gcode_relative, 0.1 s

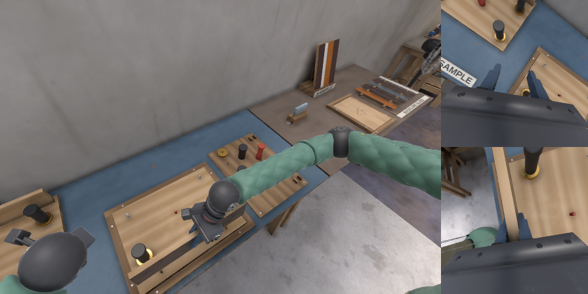R 568 232 109, -1 55 -84, 100 2 0, 17. L 665 509 237, 50 22 -84, 40 -91 0, 56. Base. Camera 344 297 795, 55 -39 -74, -55 -84 3

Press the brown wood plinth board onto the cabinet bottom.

T1 G91 G1 X-0.2 Y0.1 Z-7.0 A0.0 B0.2 C0.4 S0.1
